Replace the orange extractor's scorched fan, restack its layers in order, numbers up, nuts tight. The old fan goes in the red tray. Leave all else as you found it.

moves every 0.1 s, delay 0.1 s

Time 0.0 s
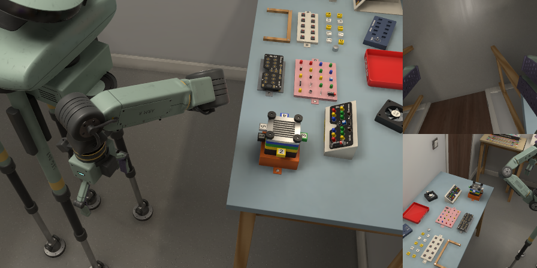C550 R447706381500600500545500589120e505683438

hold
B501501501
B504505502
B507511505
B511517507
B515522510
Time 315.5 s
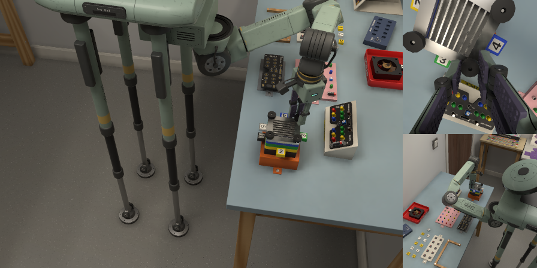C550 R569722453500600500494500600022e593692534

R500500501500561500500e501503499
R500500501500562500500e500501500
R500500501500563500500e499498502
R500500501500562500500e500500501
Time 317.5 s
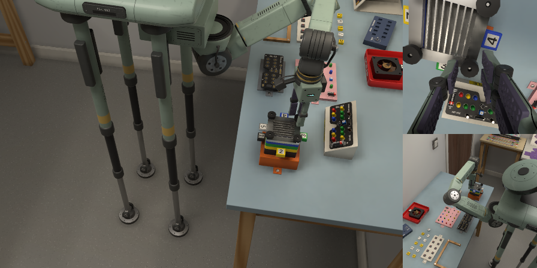C550 R569722453500600500470500595031e587683539

R500500500500438500500e501501500
R500500500500438500500e501502500
R500500500500438500500e501502499
R500500500500439500500e499498501
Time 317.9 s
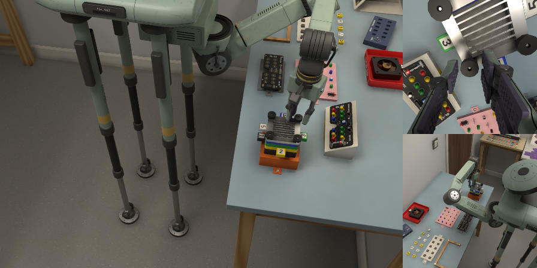C550 R569722453500600500407500536031e588683538

R500500500500438500500e499498501
R500500500500437500500e500500500
R500500500500437500500e502504499
R500500500500437500500e500499501
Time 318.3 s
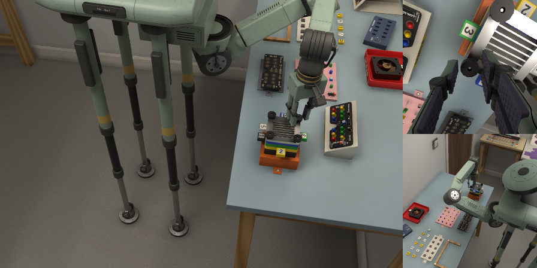C550 R569722453500600500413500450031e588683538

R500500500500438500500e499498501
R500500500500438500500e500499500
R500500500500437500500e501503499
R500500500500438500500e500501500
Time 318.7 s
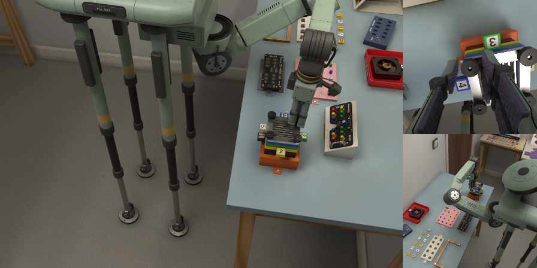C550 R569722453500600500496500400031e587683539

R500500500500438500500e500500500
R500500500500445500487e500500500
R500500500500488500500
R500500500500533500500e513523490
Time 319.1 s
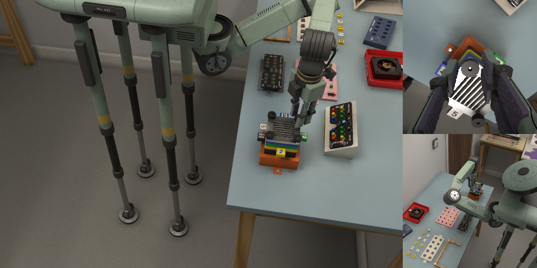C550 R569722453500600500545500411025e588684538

R500500500500557500500
R500500500500562500500e511520490
R500500500500562500500e505509495
R500500500500562500493e501502499
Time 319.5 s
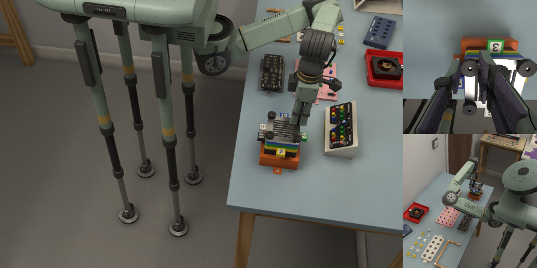C550 R569722453500600500463500407022e593692534

R500500500500563500504e500501499
R500500500500562500500e499499501
R500500500500561500500e498496502
R500500500500562500500e500499500
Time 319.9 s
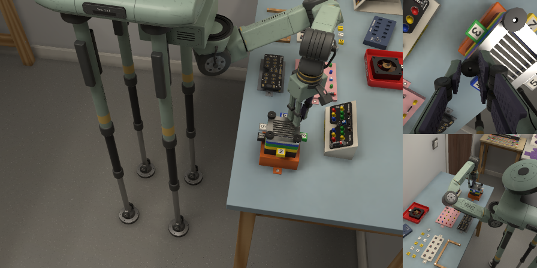C550 R569722453500600500404500471022e592692534

R500500500500562500500e502503498
R500500500500563500500e501502499
R499500500500563500500e498497502
R499500500500561500500e499499501
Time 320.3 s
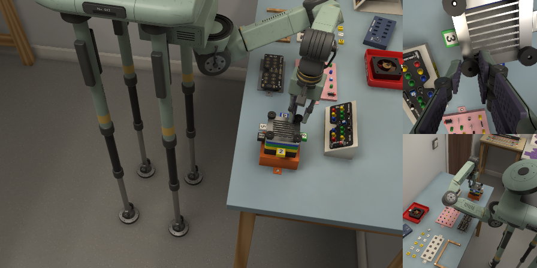C550 R569722453500600500418500558022e593692534

R500500500500561500500e501502499
R500500500500563500500e501502499
R500500501500563500500e499498502
R500500501500563500500e500500501
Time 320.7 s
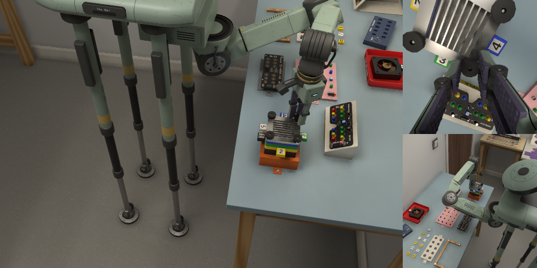C550 R569722453500600500493500600022e593692534

R500500501500562500500e500500500
R500500501500562500500e500500501
R500500501500562500500e499498501
R500500501500562500500e501502500
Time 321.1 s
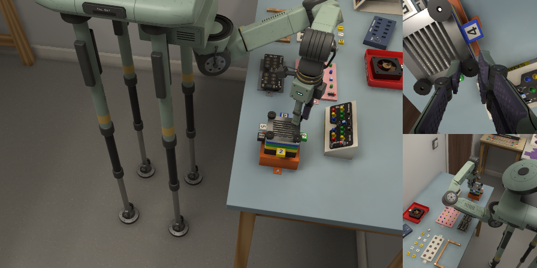C550 R569722453500600500574500567022e593692534

R500500500500562500500e502504498
R500500500500557500500
R500500500500538500500
hold
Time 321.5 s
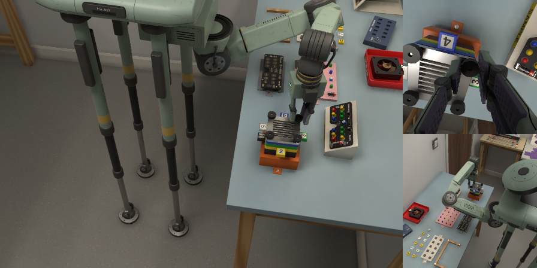C550 R569722453500600500600500498022e594697532

R500500500500502500500
hold
R500500500500496500510
R500500500500475500509e494485509
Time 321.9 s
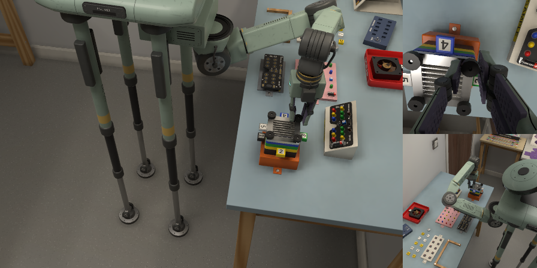C550 R569722453500600500600500498023e594697532

R500500500500452500500
R500500501500441500500
R500500500500439500500
R500500500500438500500e488480509
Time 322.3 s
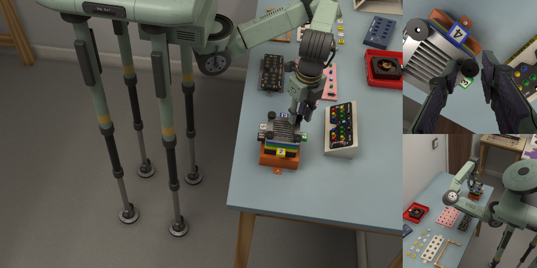C550 R569723453500600500574500568031e589685537

R500499500499437500500e495493504
R501500500499438500500e499499502
R501500500499438500500e500500501
R500500500500438500500e500500500
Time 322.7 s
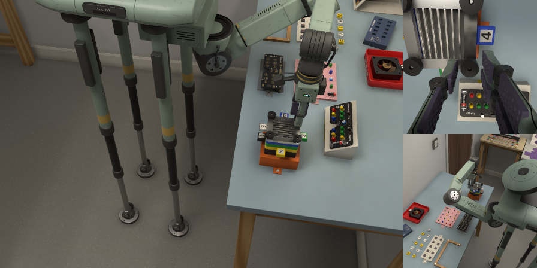C550 R569722453500600500492500600031e587683539

R499500500500438500500e500501500
R500500500500437500500e500500500
R500500500500437500500e501502500
R500500500500438500500e502503500
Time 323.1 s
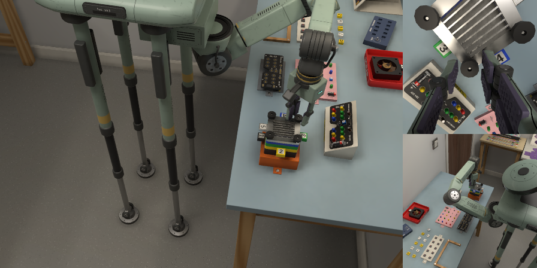C550 R569723453500600500412500547031e588683538

R500500500500439500500e499498501
R500500500499438500500e499498502
R500500500499437500500e501501500
R500500500500438500500e500500500
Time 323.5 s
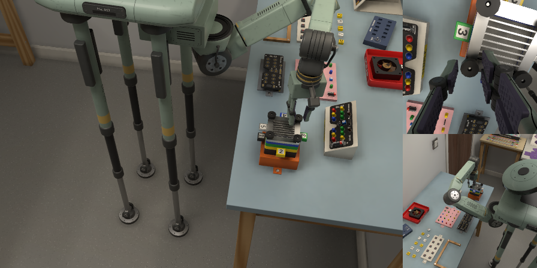C550 R569722453500600500404500471031e588683539

R500500500500437500500e499498500
R500500500500439500500e499499500
R500500500500437500500e500501500
R500500500500437500500e500501499
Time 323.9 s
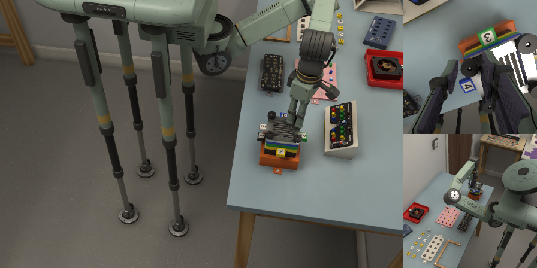C550 R569723453500600500463500407031e587683539

R500500500500438500500e501501499
R500500500500438500500e502502499
R500500500500447500481e501501500
R500500500500488500500
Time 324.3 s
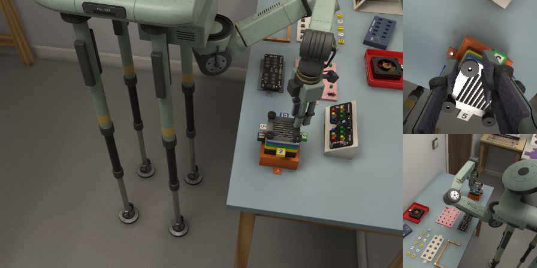C550 R569723453500600500546500411031e588683538

R500500500500533500500e513523490
R500500500500557500500
R500501500500561500500e510520490
R500501500500562500500e502505498
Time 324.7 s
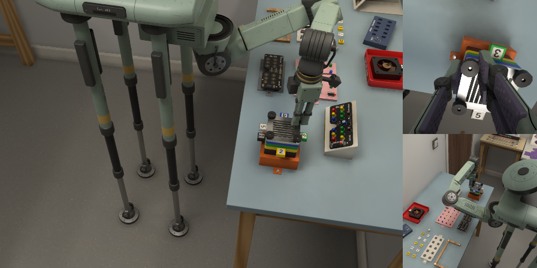C550 R569722453500600500484500401022e593692534

R500501500500562500500e501502499
R500500500500562500500e502504498
R500500500500562500500e501502499
R500500500500563500500e498496501
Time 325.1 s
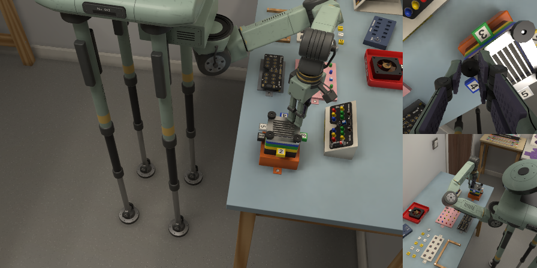C550 R569722453500600500413500451021e593693534

R500500500500562500500e499498500
R500500500501563500500e500500499
R499500500500563500500e500500499
R499500500500562500500e499498501
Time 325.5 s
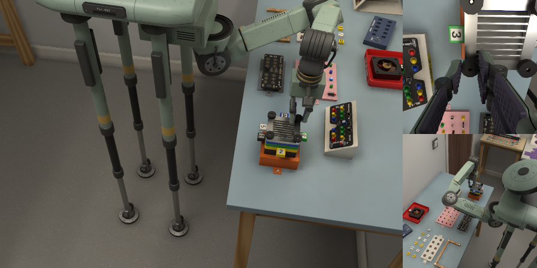C550 R569722453500600500407500536021e593693534

R499500500500563500500e500500499
R500500500500562500500e500501499
R500500500500562500500e500500500
R500500500500561500500e499498501
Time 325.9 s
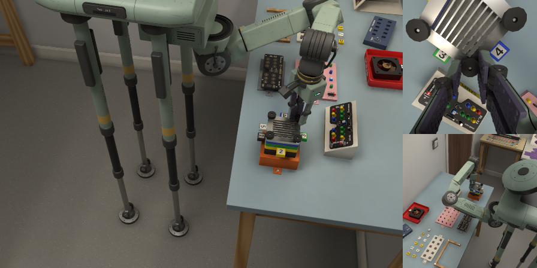C550 R569722453500600500471500596021e593693534

R500500500500562500500e501501499
R500500501500562500500e501501500
R500500501500562500500e500500501
R500500500500561500500e499499501
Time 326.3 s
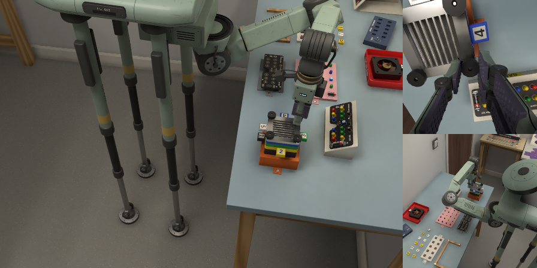C550 R569722453500600500556500583021e593693534

R500500500500563500500e501502499
R500500500500564500500e502504498
R500500500500559500500
R501500499500539499500
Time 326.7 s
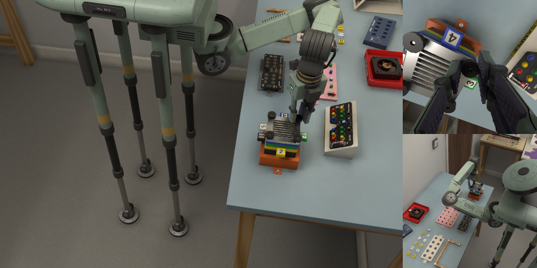C550 R569722453500600500599500510022e594695533

R500500499500516500500
hold
hold
R500500500500511500500e501503499
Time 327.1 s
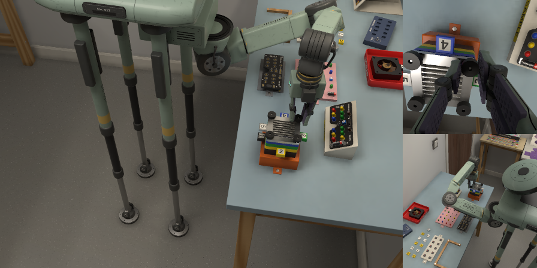C550 R569722453500600500600500497021e595697532

R500500500500521500500e500500500
R500500500500518500500
hold
hold
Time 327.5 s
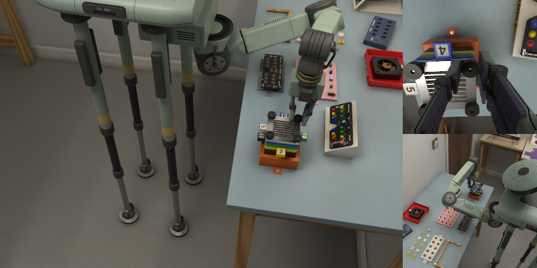C550 R569722453500600500597500478022e595697532

R500500499500501500512
hold
hold
hold
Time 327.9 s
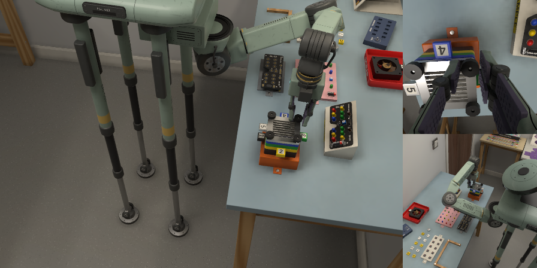C550 R569722453500600500597500477033e595697531

hold
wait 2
R500499500500500500540
R500490500500500500540
R500479501500500500540
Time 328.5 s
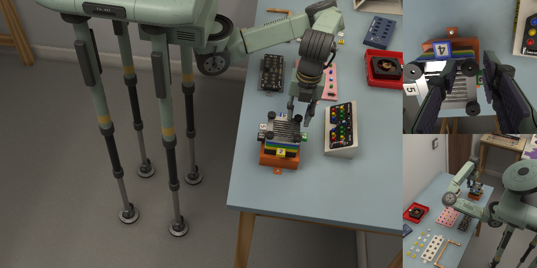C550 R569722453500600500597500477038e595696531

R498468502500500500540
R496461504500500500540e491477498
R493460508500500500540e486470505
R491463511500500500540e483468511
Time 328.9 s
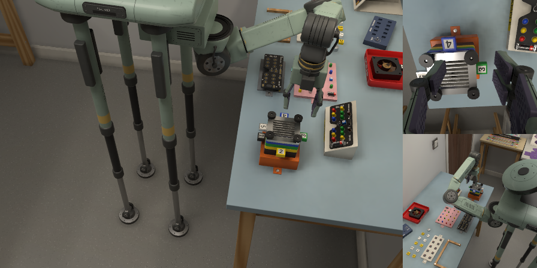C550 R568708454500600500597500477072e591687531

R490470512500499500540e485474512
R491480510500499500535e489482510
R494490506e494491506
R498496502
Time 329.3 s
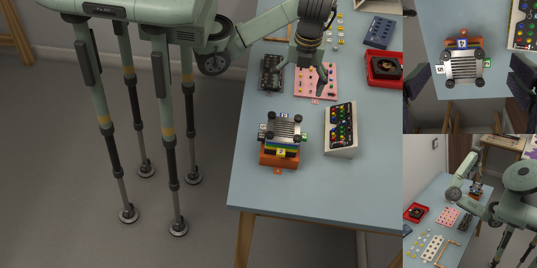C550 R564697458500600500597500477107e586679535

hold
hold
hold
hold
R496502493500494500460e501500493
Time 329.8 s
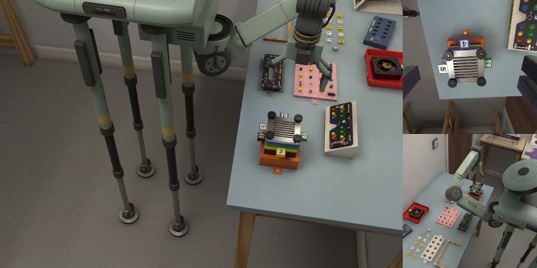C550 R564696459500600500597500477120e586679535

R491505486500488500460e501499486
R486508481500483500460e498495484
R484509481500481500460e498496483
R484509481500481500460e500499481
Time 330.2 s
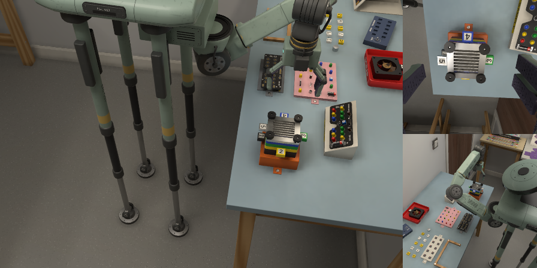C550 R560699453500600500600500496102e585678529

R484510480500481500460e499498481
R485511480500482500460e499499481
R485511482499482500460e500502481
R486513483499483500464e500502484
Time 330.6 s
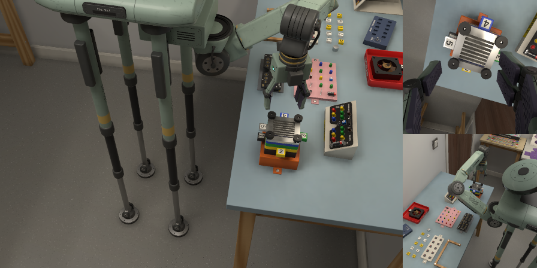C550 R553703445500600501597500523065e585677520

R487516484499485500500e501504484
R490519486500488500500e505510484
R493522491500492500500e507512489
R496525495500495500500
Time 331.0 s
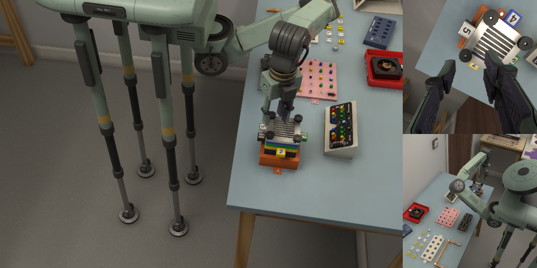C550 R549710438500600500591499542034e586680514

R499525499
R500524500
R500520500499500501478
R500512500
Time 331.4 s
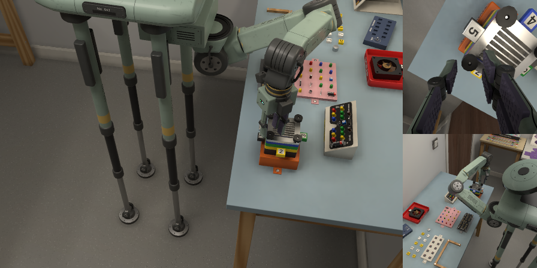C550 R548721438500600500590500544034e589685514

R501504500500500500500
hold
hold
hold
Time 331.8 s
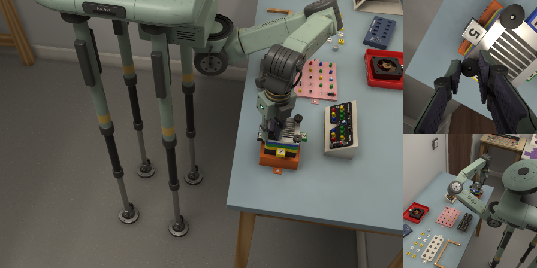C550 R548723437500600500590500545022e589685514

hold
hold
R500499501500502500500
R500499501500511500500
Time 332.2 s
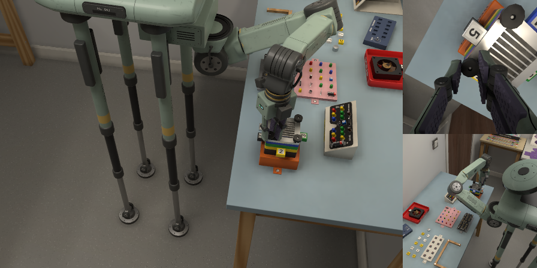C550 R548723437500600500590500544022e589685514

R500499501500520500500
R501499500500517500500
hold
hold
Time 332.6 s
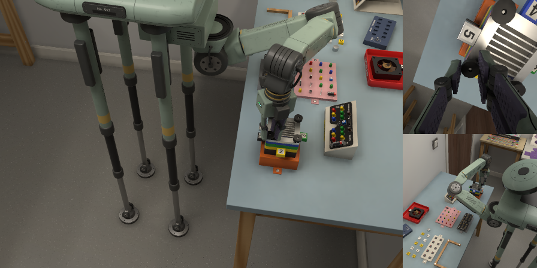C550 R548723438499600500596500527022e591688513

hold
R500500500500500500500
R500500500500499500500
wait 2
R501500500500500500512
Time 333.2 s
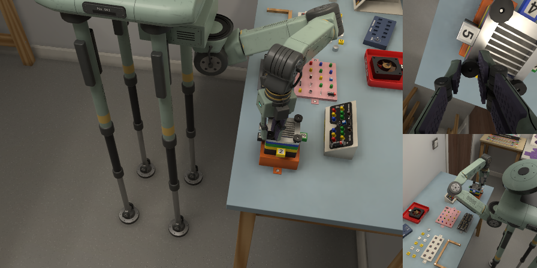C550 R548723438499600500596500527022e591688513

R501499499500501499500
hold
hold
hold
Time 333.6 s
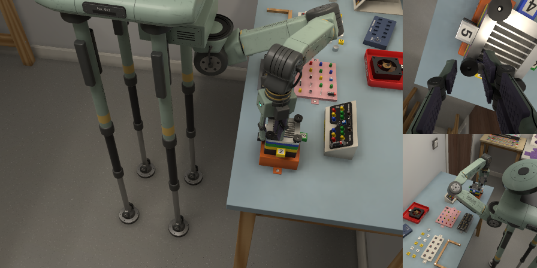C550 R548722438500600500597500526034e590688512

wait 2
R500499500500500500540
R500490500500500500540
R500479501500500500540
R499468502500500500540
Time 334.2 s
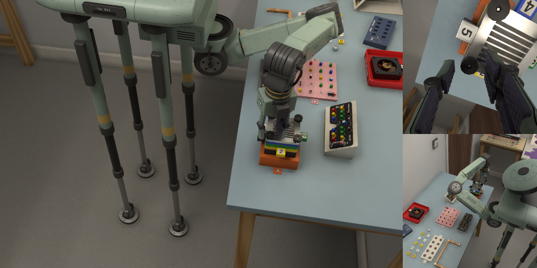C550 R548718438500600500597500526048e590686512

R498462505500500500540
R496459509500500500540
R494462513500500500540
R494470514500500500540
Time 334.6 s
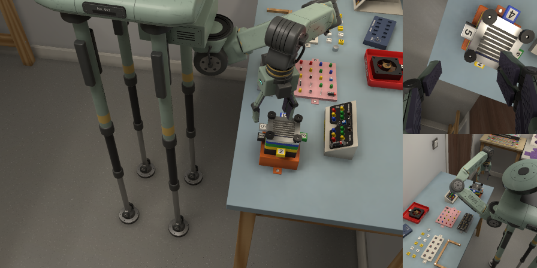C550 R546702441500600500597500526083e586680512

R495479512500500500537
R497490507e496493505
hold
hold
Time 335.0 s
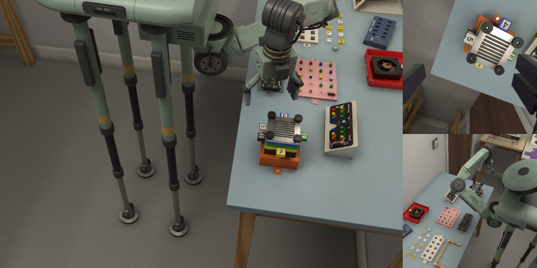C550 R545696445500600500597500526118e584676514

hold
hold
R500500500
hold
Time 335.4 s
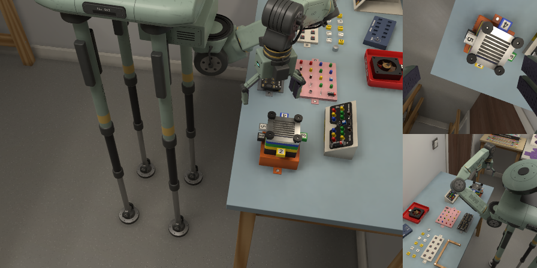C550 R545696444500600500597500526120e584677514

hold
hold
hold
hold
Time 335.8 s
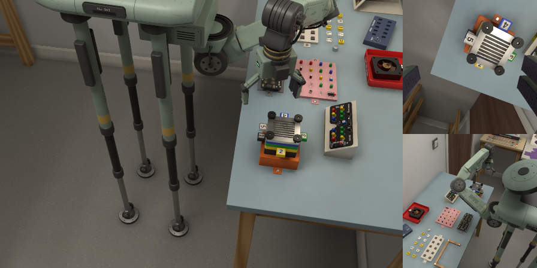C550 R545696444500600500597500526120e584677514

done
